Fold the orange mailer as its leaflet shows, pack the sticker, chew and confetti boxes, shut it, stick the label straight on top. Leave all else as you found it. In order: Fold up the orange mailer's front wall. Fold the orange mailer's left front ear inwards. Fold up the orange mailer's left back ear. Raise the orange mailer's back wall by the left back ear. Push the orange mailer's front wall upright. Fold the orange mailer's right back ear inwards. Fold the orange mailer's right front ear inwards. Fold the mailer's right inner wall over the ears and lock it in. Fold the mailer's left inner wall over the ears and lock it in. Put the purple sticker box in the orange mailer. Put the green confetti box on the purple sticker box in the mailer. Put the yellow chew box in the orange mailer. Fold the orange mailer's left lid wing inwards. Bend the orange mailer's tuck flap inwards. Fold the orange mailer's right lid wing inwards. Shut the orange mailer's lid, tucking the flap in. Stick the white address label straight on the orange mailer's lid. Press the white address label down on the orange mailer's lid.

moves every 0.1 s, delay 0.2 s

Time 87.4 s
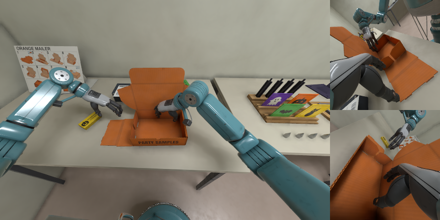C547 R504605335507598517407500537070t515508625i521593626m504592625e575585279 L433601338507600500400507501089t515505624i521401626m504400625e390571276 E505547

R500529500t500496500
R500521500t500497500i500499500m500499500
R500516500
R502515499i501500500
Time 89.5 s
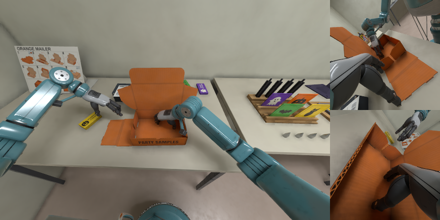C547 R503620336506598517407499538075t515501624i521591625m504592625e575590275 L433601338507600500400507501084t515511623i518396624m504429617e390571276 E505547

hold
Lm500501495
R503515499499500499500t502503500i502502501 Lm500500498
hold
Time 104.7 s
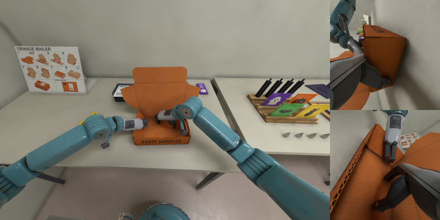C547 R503620336505598517408498538073t512502624i519589625m504591625e575591275 L467617337494571570400497495024t515461624i521420625m504425624e390586260 E505547

L499509498503503505500t504472487i499515497m500506499
L500507498501503498500
L501504498500502492500i500514497
L501501499498501489500
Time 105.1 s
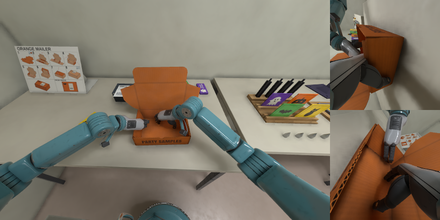C547 R503620336505598517408498538073t512502624i519589625m504591625e575591275 L466617337487570570401486496017t515458623i521424625m504427624e392586262 E505547

L501500499498502490500t505472487i500512498
L502500499500503493500
L502503499503503496500
L502508498507503498500
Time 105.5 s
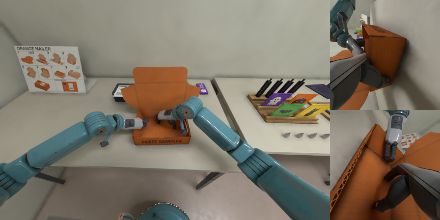C547 R503620336505598517408498538073t512501624i519588625m504591625e575591275 L466617337494574567400496495016t514458623i521426625m504428624e390584261 E505547

L502511498508502499500t505472486i500510498
L502513498t503472486i500510498
Lt503472486
L502513498504504499500
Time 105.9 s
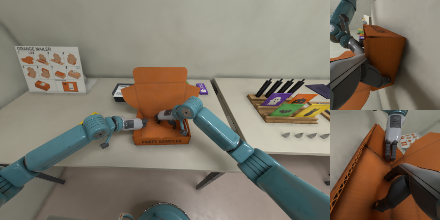C547 R503620336505598517408498538073t512502624i519589625m504591625e575591275 L466616337495570571400499495015t516459624i521428625m504430624e390585259 E505547

hold
hold
L501512498505503504500
L501512498504503508500
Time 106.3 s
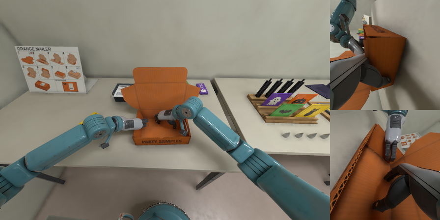C547 R503620336505598518408498538073t512502624i519589625m504591625e575591275 L466616337496571570400499495015t516459624i521428625m504430624e390585259 E505547

L501512498504503509500
L502511498504503508500
L502509498502503501500
L503506498500502494500
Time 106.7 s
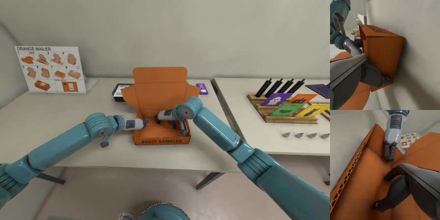C547 R503620336505598518408498538073t512502624i519589625m504591625e575591275 L466616337489570570401489495011t515456623i521430624m504431623e391586261 E505547

L503503499499502491500
L503501499498502490500
L504501499499502492500
L504502499501502495500
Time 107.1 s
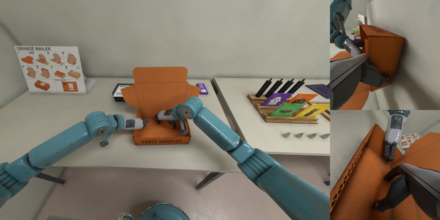C547 R503620336505598517408498538073t512501624i519588625m504591625e575591275 L466616337491573568400492496010t515456623i521431624m504431623e391585261 E505547

L504506498505503497500
L504511498509503498500
L504512497
L503513497504503499500
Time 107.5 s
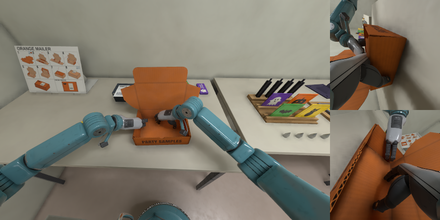C547 R504620336505598517408498538073t512501624i519588625m504591625e575591275 L466616337495572569400498495011t515457623i521431624m504431623e390585260 E505547

hold
hold
L503513498504504503500
L503512498504504506500
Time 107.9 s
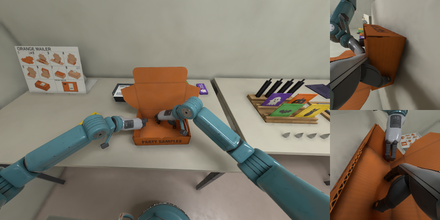C547 R504620336505598517408498538073t512502624i519589625m504591625e575591275 L466616337495571571400499494010t516457624i521433624m504431623e390586259 E505547

L503510498502503502500
L503507498500503497500
L504504498499503495500
L504502499499502495500
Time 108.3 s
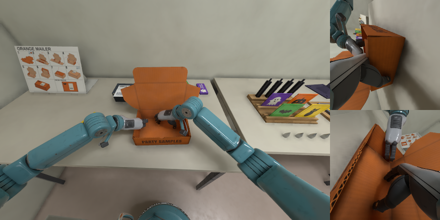C547 R504620336505598518408498538073t512501624i519588625m504591625e575591275 L466616337493572569400494495009t515456623i521433624m504431623e391585260 E505547

L504501499500502496500
L504502499
L504507498505503498500
L504511497509503499500
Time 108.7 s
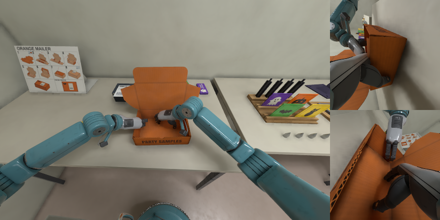C547 R504620336505598517408498538073t512501624i519588625m504591625e575591275 L466616337496574567400498495009t515456623i521433624m504431623e390584260 E505547

L504512497
L504513497503503499500
hold
L503513497
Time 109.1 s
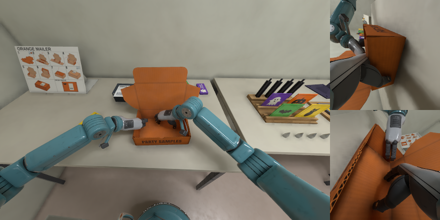C547 R504620336505598518408498538073t512501624i519588625m504591625e575591275 L466616337495571571400499495009t517457624i521434624m504431623e390585259 E505547

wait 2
L504513498505504503500
L503512498504504506500
L503510498502503503500
L504507498500503498500
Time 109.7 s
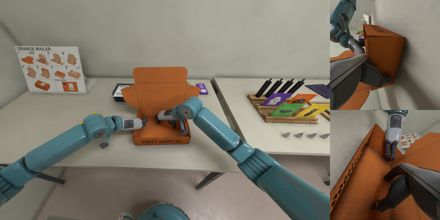C547 R504620336505598518408498538073t512501624i519588625m504591625e575591275 L466616337494571570400497495009t516457624i521434624m504431623e390585259 E505547

L504504498499502495500
L504502499499502494500
L504501499
L505502499
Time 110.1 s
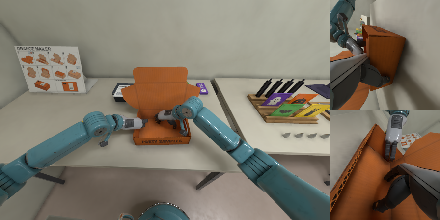C547 R504620336505598518408498538074t512501624i519588625m504591625e575591275 L466616337494574567400496495008t515456623i521435623m504431623e390584261 E505547

L505507498505503498500
L505511497509503498500
L504512497507502499500
hold
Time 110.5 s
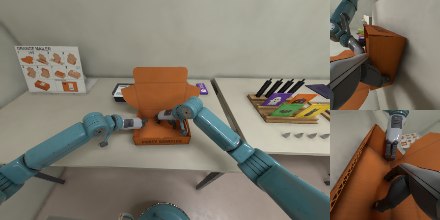C547 R504620336505598518408498538073t512501624i519588625m504591625e575591275 L466616337496572569400499495008t516456623i521434624m504431623e390584259 E505547

hold
hold
hold
L504516497t502475487i500501499
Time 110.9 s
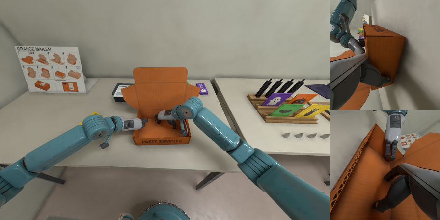C547 R504620336505598518408498538073t512501624i519588625m504591625e575591275 L466616337495571571400499494009t516457624i521435623m504431623e390585259 E505547

L504518497t502476488
L504518497t502477489i500499500m500499500
L503518497
Lt503477489
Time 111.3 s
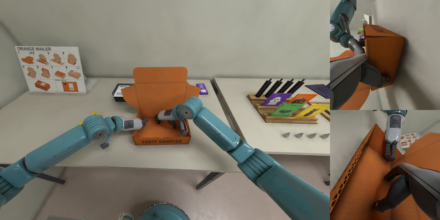C547 R504620336505598518408498538073t512501624i519589625m504591625e575591275 L466617337496571570400499494009t515457624i521435623m504431623e390586259 E505547

hold
L503513498t504478489
L503510498i500499500
L504509499t504478490
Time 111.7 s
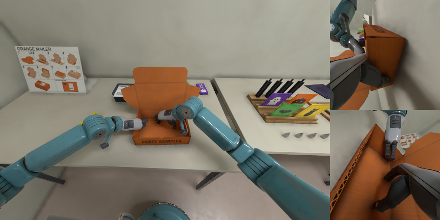C547 R504620336505598518408498538073t512501624i519589625m504591625e575591275 L466617337496572570400499494010t514457624i521435623m504431623e390585259 E505547

hold
hold
R500501501500500500500 L500501502499500500500
hold
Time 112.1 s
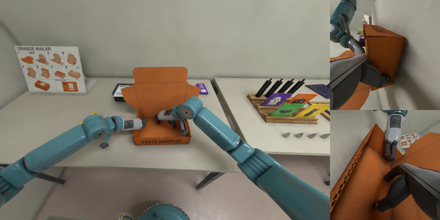C547 R504620336505598518408498538073t512501624i519588625m504591625e575591275 L466616337496571571400499495011t516458624i521434623m504430623e390585259 E505547

Lt502477491i500505500m500504500
R500502500 Lt502483493i499508498m501505499
L501502499t502483493i499509498m501506499
R500504500 L501504498503502499500t502481492m500506498
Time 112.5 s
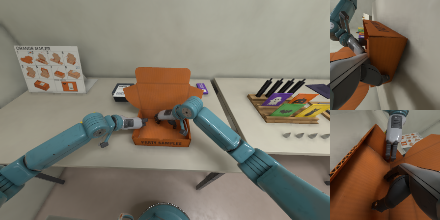C547 R504619336505598518408498538075t515501624i521591625m504591625e575591274 L466616337494572569400498494005t516451622i521431624m504430624e390585259 E505547

R501509498499499499500 L503508496506503499500i500509498m500506499
R502514497498499499500 L504511494507504499500
R502515497 L504511495505504499500t502478490i500507498m500504499
Lt503476489i500504499
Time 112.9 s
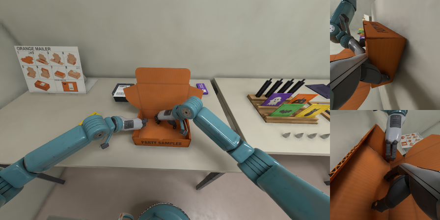C547 R504620336505598518407498538076t514501624i520591625m504591625e575591275 L466616337496569572400500495005t516453624i521434624m504432624e390585258 E505547

hold
hold
L502513497504503503500t503472487i500505498m500503499
L502513497503503506500t504471486i500507498
L502511497501502503500t504471486
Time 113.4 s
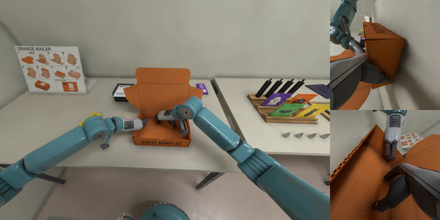C547 R504620336505598517408498538075t513501624i519591625m504591625e575591275 L467616337497569572400500496005t515454624i521435624m504434624e390585258 E505547

L502507497499502499500
L502505498498502496500
L503502498497502495500t505472486
hold
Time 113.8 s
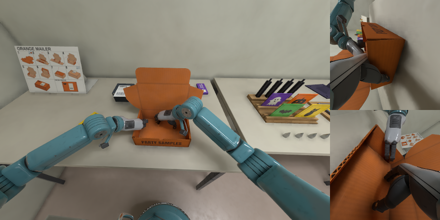C547 R504620336505598517408498538076t513501624i519591625m504591625e575591275 L466616337494571570400496496004t513453624i521434624m504433624e390585260 E505547

L503503498m501505499
L504508497505502499500
L504512497508502499500m500505498
L503513497506502500500
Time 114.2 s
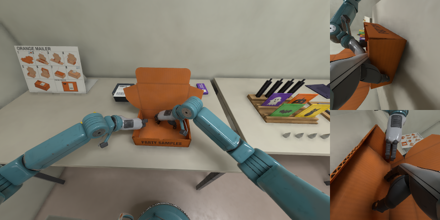C547 R504620336505598517407498538076t513501624i519591625m504591625e575591275 L466616337497573569400500497004t513453624i521434624m504433624e389584259 E505547

hold
hold
R502506499 L503509497t503478490i499506498m500503499
R502497499 L503505497t501492498i500502500m500501500
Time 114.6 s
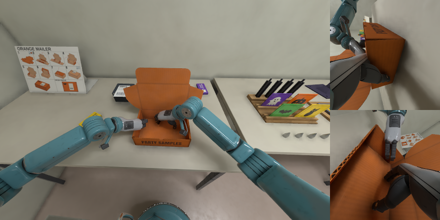C547 R504620336505598517408498538075t513501624i519591625m504591625e575591275 L467616337497569572400500496004t514453624i521435624m504433624e389585258 E505547

R501487499t502500501i502500501m500501500 L503504497t500501500i500499500m500499500
R500477500i501502500m500502500 L501500497t501502500
R500469500t500499500 L500484492t501502500i500499500m500499500
R501465500t500499500 L501467487503500500500t500502499i500498500m500498500
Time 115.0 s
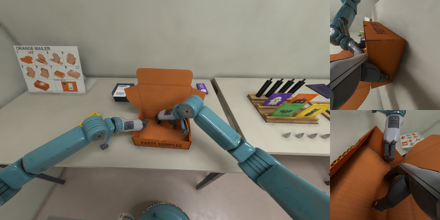C547 R504617335506599516407499538074t515502624i521592625m504591625e575590275 L467616336498569572400500498006t514454625i521433624m504432624e389585257 E505547

R507468496500501500500 L500460488500498499500t500507498i500494500m500494500
R516475492500503500500 L497464492497496498500t500518498i500487501m500488501
R531483485499505500500 L491472501491492497500t500521500m500490501
R543489479499507500500 L486480509486488495500t500515501i500494501m500495501
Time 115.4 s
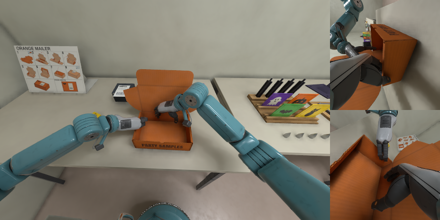C547 R505604334506598516407499538077t515501625i521593625m504593625e576585279 L468604331498568573400501497013t514458624i521431624m504429624e387582257 E505547

R549492476499508500500 L482486511483486494500m500501500
R549494476499508500500 L479490506481485494500i500502500m500503500
R550494475498509500500 L477492493480483494500i500504500m500504500
R552494474498509500500 L476493479480483493500t501500500i500504500m500504500
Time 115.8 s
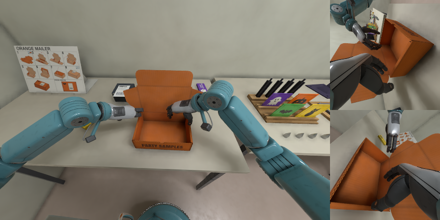C547 R522597326507599515412499547078t515500625i521593625m504593625e590586273 L462595333493580559402505481042t514477624i521420625m504420625e386577262 E505547

R553493474499509500500 L475493465481483493500i500504500m500504500
R552493474499509500500 L475495457481484494500i500504500m500504500e475476472
R548494476498508500500 L480496463485488496500i500504500m500503500
R546495477498507500500e532487459 L486498474489492497500
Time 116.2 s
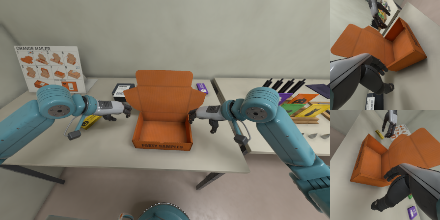C547 R541595317508599513417499556078t515500625i521593625m504593625e607585259 L453592326491593534409506459039t515478624i521424625m504425625e380571259 E505547

R548494477499508500500e531483453 L493499487
R547494477499508500500e530478450 L498500495498499500500
R530496485
hold
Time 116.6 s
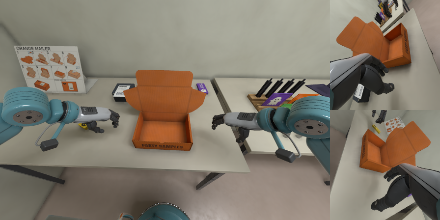C547 R564591305509599511426499567078t515500625i521593625m504593625e622579241 L445591311493599514417502444034t515478624i521428625m504428625e373561250 E505547

R501501500
hold
hold
hold
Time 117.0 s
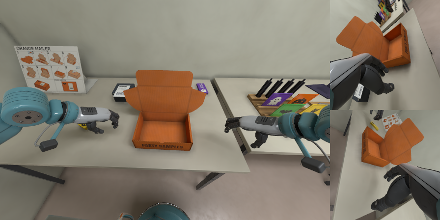C547 R572590301509599510428500570078t515500625i521593625m504593625e627575232 L445591311492599513418501443034t515478624i521428625m504428625e373561250 E505547

R499500501500501500500
L500500500
R500500500 L501499499
hold
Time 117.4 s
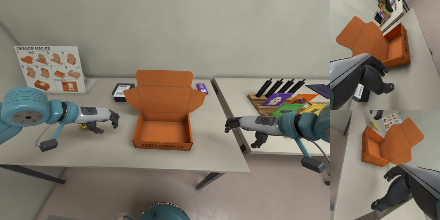C547 R572590301509599510429500570078t515500625i521593625m504593625e627575233 L445591311492599513418501443034t515478624i521428625m504428625e373562250 E505547

hold
hold
B500497503
B501489514
B503478528
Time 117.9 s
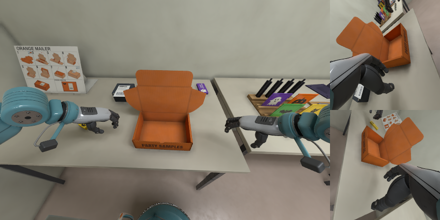C547 R572590301509599510429500570078t515500625i521593625m504593625e627575233 L445591311492599513418501443034t515478624i521428625m504428625e373562250 E505547

B505467541
B506458553
B508451562
B509447568
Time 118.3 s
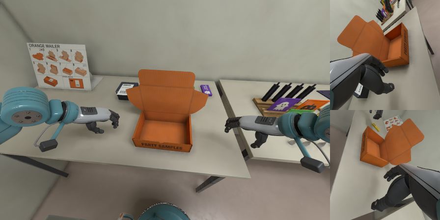C547 R572590301510599510429500570078t515500625i521593625m504593625e627575233 L445591311493599513417501444034t515478624i521428625m504428625e373562250 E505547

B510445570
B509445570
B509448566
B508454559
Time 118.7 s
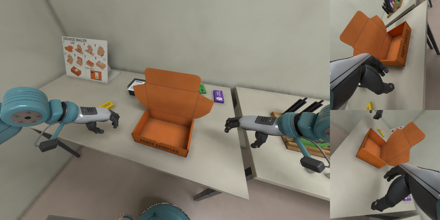C547 R572590301510599510429500570078t515500625i521593625m504593625e627575233 L445590311492599514418501443034t515478624i521428625m504428625e373562250 E505547

B506462550
B504471538
B503481524
B501492510
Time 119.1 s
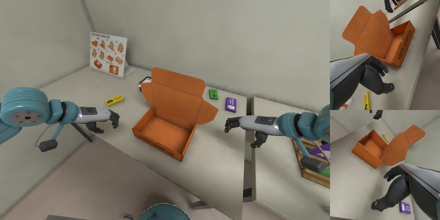C547 R572590301509599510429500570078t515500625i521593625m504593625e627575233 L445590311492599513418501443034t515478624i521428625m504428625e373561250 E505547

hold
hold
hold
hold
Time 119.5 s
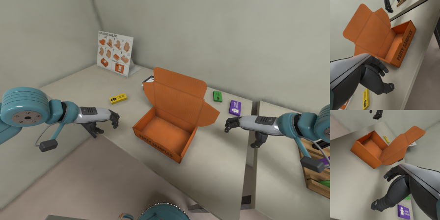C547 R572590301509599510429500570078t515500625i521593625m504593625e627575233 L445591311492599513418501443034t515478624i521428625m504428625e373562250 E505547

hold
hold
R511504519502497498500
R522509537505495497500t500499500i500501500m500501500
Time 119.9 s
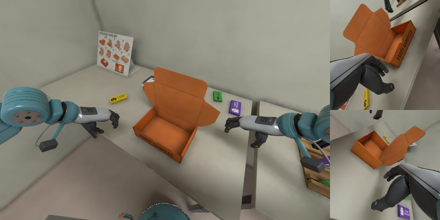C547 R572590301509599510429500570078t515500625i521593625m504593625e627575233 L445591311492599513418501443034t515478624i521428625m504428625e373562250 E505547

R526511545506494496500
R526511545506494496500
R526511545506494496500
R526511545506493496500m500501500
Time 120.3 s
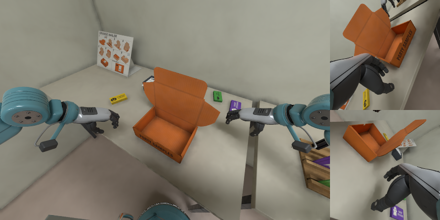C547 R581594316513598517424499565079t515499625i521594625m504594625e626576237 L445591311492599513418501443034t515478624i521428625m504428625e373562250 E505547

R526510545506493495500
R526510545506494496500i500501500
R526511544506494496500
R526511544506494496500t500499500
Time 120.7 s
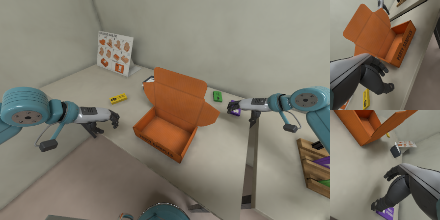C547 R592598336516595526418499557080t515499625i521594625m504594625e622576247 L445591311492599513418501443034t515478624i521428625m504428625e373562250 E505547

R526511545506494495500
R526511545506494495500i500501500m500501500
R525510544506494496500
R524509541506494496500
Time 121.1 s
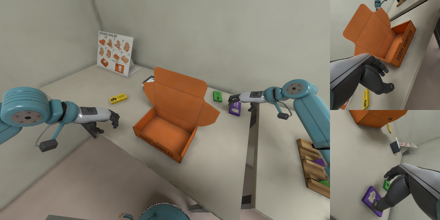C547 R604603356519592535413499549081t515498625i521595625m504595625e616575259 L445591311492599513418501443034t515478624i521428625m504428625e373562250 E505547

R516506527504496497500
R506502510502499498500
R501500502
hold
